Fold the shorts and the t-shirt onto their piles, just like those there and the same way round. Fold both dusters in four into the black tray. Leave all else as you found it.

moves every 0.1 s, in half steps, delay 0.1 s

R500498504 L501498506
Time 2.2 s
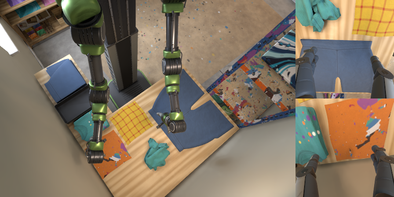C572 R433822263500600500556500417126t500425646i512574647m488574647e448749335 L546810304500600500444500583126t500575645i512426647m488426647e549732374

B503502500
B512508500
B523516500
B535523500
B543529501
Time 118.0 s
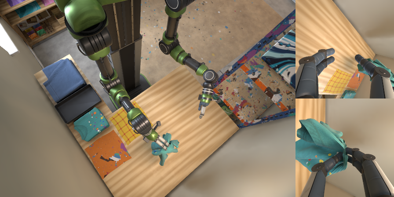C572 R538756262574543448535410476001t500490646i512508648m488508648e463753354 L600773316503585447468450419050t500534646i512467647m488467647e550754424

R542418540489506485500 L536512591488504503500
R544420544490506487500 L534512590488504503500
R546424549490504487500 L528512586488504503500
R548428553491504489500 L524512583489504505500
R550430557492504488500 L518512580489504505500
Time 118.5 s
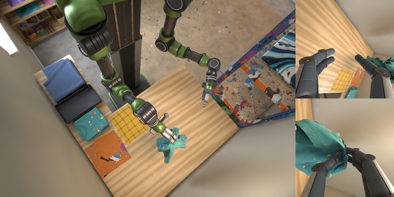C572 R547739270575531442525405482001t500490646i512508648m488508648e465753355 L608775334500580440467443424050t500534646i512467647m488467647e544754429

R550432559492504488500 L515512577489504505500
R549434561491504489500 L511512574489504505500
R550438563491502489500 L509514573489504505500
R551438565491502489500 L503514571491504504500
R550442563492502488500 L499514566491504504500
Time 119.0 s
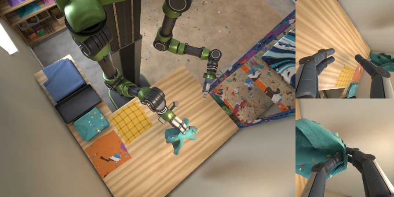C572 R557724281575522438517402487001t500490646i512508648m488508648e469752355 L611777349496574433467436430050t500534646i512467647m488467647e540754429

R545450557493504490500 L499510555493504503500
R535462544495502494500 L497508543495502502500
R521478528 L499506527496502502500
R511490515
R505498506499500498500
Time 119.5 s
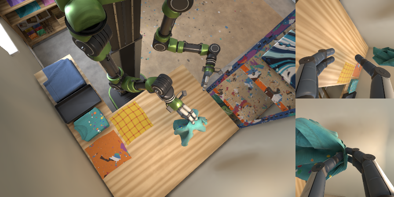C572 R565714291575514436511401491001t500490646i512508648m488508648e475751355 L610778360493571430467432435050t500534646i512467647m488467647e537753428

R502500504
hold
hold
hold
L502504504
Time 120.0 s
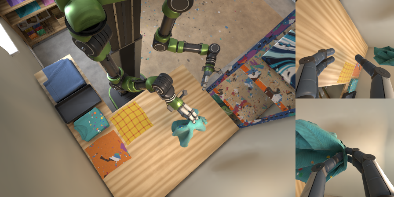C572 R565714292575514436510401491001t500490646i512508648m488508648e475751355 L610779360493570429467431435050t500534646i512467647m488467647e538753428

R502502505 L502506504
L502506504
hold
hold
hold
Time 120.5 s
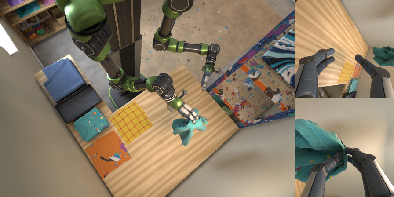C572 R566714292575514436510401491001t500490646i512508648m488508648e475751356 L610779360493570429467431435050t500534646i512467647m488467647e538753428

hold
hold
hold
hold
hold
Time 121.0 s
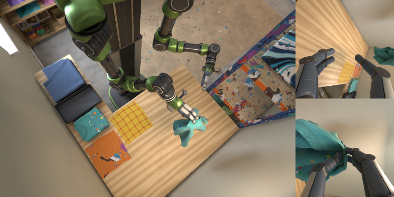C572 R566714292575514436510401491001t500490646i512508648m488508648e475751356 L610779360493570429467431435050t500534646i512467647m488467647e538753428

hold
hold
hold
hold
hold
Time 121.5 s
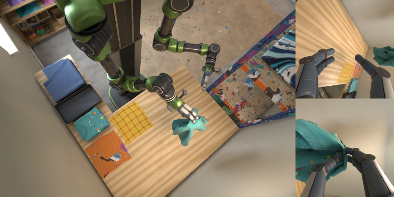C572 R566714292575514436510401491001t500490646i512508648m488508648e475751356 L610779360493570429467431435050t500534646i512467647m488467647e538753428

hold
hold
hold
hold
hold
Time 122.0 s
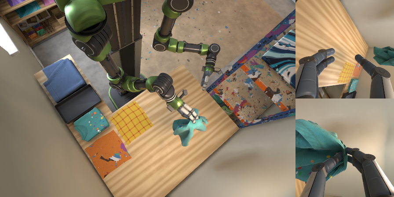C572 R566714292575514436510401491001t500490646i512508648m488508648e475751356 L610779360493570429467431435050t500534646i512467647m488467647e538753428

hold
hold
R507500501 L499500498498502495500t500499500i500501500m500501500
R513498501 L495498489496506486500t500494499i500504499m500505499
R521496497 L488494479491510475500t500497500i500502500m500502500
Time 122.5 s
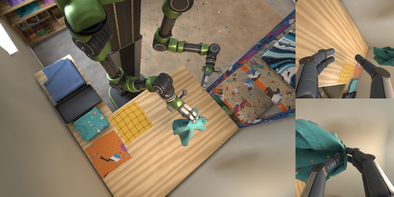C572 R566714292575514436510401491001t500490646i512508648m488508648e475751356 L610779360493570429467431435050t500534646i512467647m488467647e538753428

R525494497 L483492472488512468500t500493498i500505499m500505499
R529494496 L479492468486514464500t500501500i500500501m500500501
R529494496 L480490465485514463500m500499500
R531494495 L480490465485514463500
R529494496 L480490465485516463500m500499500
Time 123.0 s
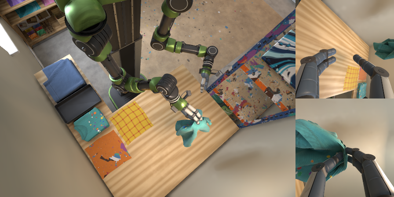C572 R571713290575514435510401491001t500490646i512508648m488508648e480750354 L607777354501566424447436444043t500530645i512470647m488470647e534753430

R529494496 L478492466485516463500
R529494496 L480490465485516463500
R528494494 L480490465485514463500
R526494495 L480490465485514463500
R524496496 L479492463485516463500
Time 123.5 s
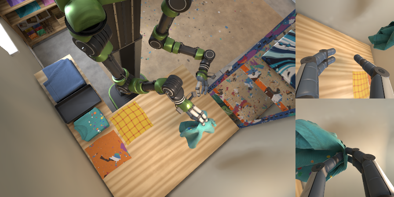C572 R576711289575514435510401491001t500490646i512508648m488508648e485748351 L603774345510556418426449457045t500532645i512469647m488469647e532752432

R525496497 L477492464487516462500
R525494497 L480492465487516462500
R525496497 L480492465485514463500
R525494497 L479490463486514464500
R527494497 L478490460484512465500
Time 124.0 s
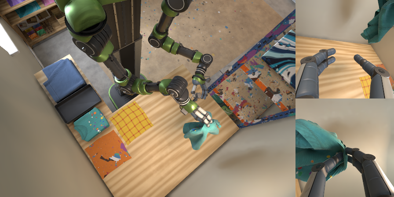C572 R581710287575514435510401491001t500490646i512508648m488508648e489746350 L598772337514544412410468470045t500532645i512469647m488469647e532752434

R529494496 L472488451484504470500
R532494494 L467486440481496473500
R534494493 L462484434481490478500
R534492493 L461482432481488478500
R534492493 L461482432479486479500
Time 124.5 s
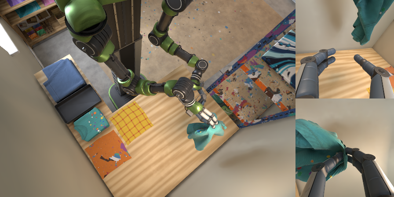C572 R587709285575514435510401491001t500490646i512508648m488508648e494744348 L592769325521530407404486474045t500532645i512469647m488469647e533752438

R532492494 L461484432479486479500
R532494494 L461486432480486480500
R529494496 L462486434482488480500
R524496496 L466488443484490483500
R517496499 L474490457487492486500
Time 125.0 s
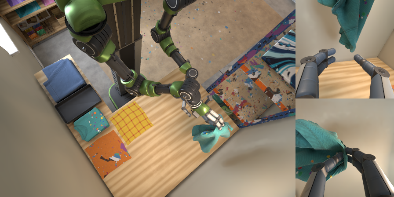C572 R594707283575514435510401491001t500490646i512508648m488508648e499741346 L584764310534513407406496466045t500532645i512469647m488469647e537752442

L485494476
R506498504 L493498490496498495500
hold
L502502504
hold
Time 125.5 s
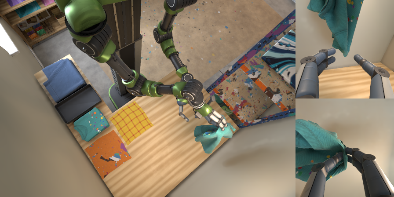C572 R596707282575514436510401491001t500490646i512508648m488508648e501740345 L580763304538505408407501462045t500532645i512469647m488469647e541752441

hold
hold
hold
hold
hold
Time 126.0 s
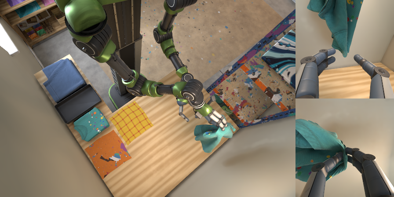C572 R596707282575514436510401491001t500490646i512508648m488508648e501740345 L580763304538505407407500462045t500532645i512469647m488469647e540752441

hold
hold
hold
hold
hold
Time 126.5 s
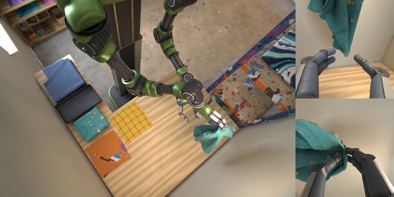C572 R596707282575514436510401491001t500490646i512508648m488508648e501740345 L580763304538505407407500462045t500532645i512469647m488469647e540752441

hold
hold
L505502496
L510502487
L516502473
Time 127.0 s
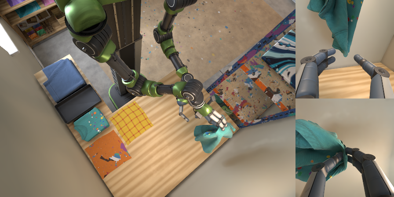C572 R596707282575514436510401491001t500490646i512508648m488508648e501740345 L581763303538505407407500462045t500532645i512469647m488469647e541752441

L520502462
R501502502 L522502457
L522502455
L522502455
L522502457
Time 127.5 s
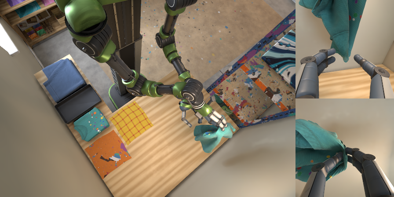C572 R596707282575514436510401491001t500490646i512508648m488508648e501740345 L584763295538505407407500462045t500532645i512469647m488469647e544754433

L519500463
L516502473
L511502484
hold
hold
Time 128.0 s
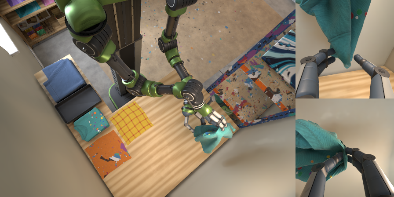C572 R596707282575514436510401491001t500490646i512508648m488508648e501740345 L588763287538505407407500462045t500532645i512469647m488469647e548754426

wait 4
Lt500497500i500504500m500503500
Lt500496500i500506500m500505500
Lt500496500m500505500
Lt500496500i500506500m500505500
Lt500496500i500506500m500505500
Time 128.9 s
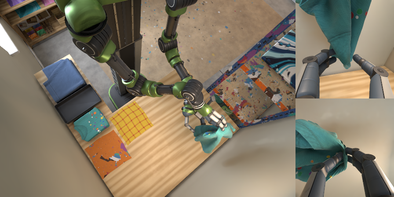C572 R596707282575514436510401491001t500490646i512508648m488508648e501740345 L588763287538505407407500462038t500528645i512474647m488473647e548754425

Lt500496500i500506500m500505500
Lt500496500i500506500m500505500
Lt500496500i500506499m500505500
Lt500496500i500506499m500505500
Lt500496500i500506500m500505500
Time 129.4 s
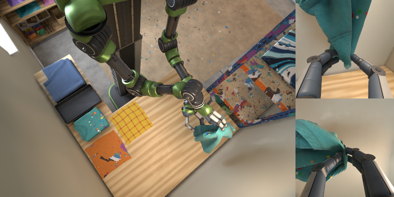C572 R596707282575514436510401491001t500490646i512508648m488508648e501740345 L588763287538505407407500462025t500523645i512482647m488480647e548754425

Lt500496500m500505500
Lt500496500i500504500m500505500
Lt500496500i500505500m500505500
Lt500496500i500505500m500505500
Lt500496500i500505500m500505500
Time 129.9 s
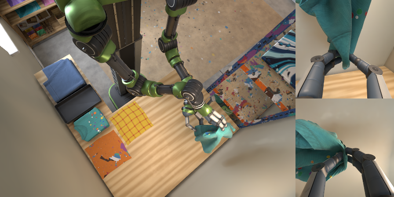C572 R596707282575514436510401491001t500490646i512508648m488508648e501740345 L588763287538505407407500462012t500517645i512489647m488487647e548754425

Lt500496500i500505500m500505500
Lt500496500i500505500m500505500
Lt500496500i500505500m500505500
Lt500496501i500506500m500505500
Lt500496501m500506500
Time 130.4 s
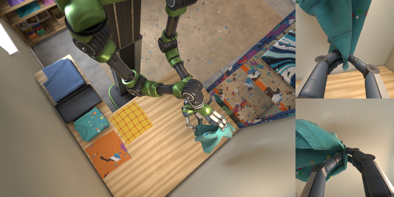C572 R596707282575514436510401491001t500490646i512508648m488508648e501740345 L588763287538505407407500462000t500512645i512495647m488493647e548754425

Lt500494500m500506500
Lt500494497i500506497m500505498
Lt500483492i500514493m500513494
Lt500475485i500521488m500520489
Lt500471483i500524487m500522488
Lm500521488
hold
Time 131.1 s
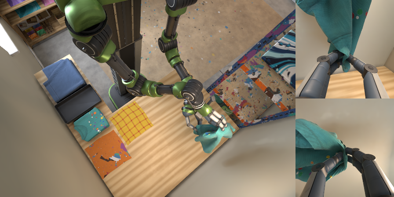C572 R596707282575514436510401491001t500490646i512508648m488508648e501740345 L588763287538505407407500462000t500509646i512497648m488499647e548754425

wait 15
R494504501 L509496509504500494500
R486508493 L518492516508500488500
R474512485 L529484526514500476500
R465516481 L539478533517500470500
R462520478 L545472537521500464500
R462524478 L547468536522500462500
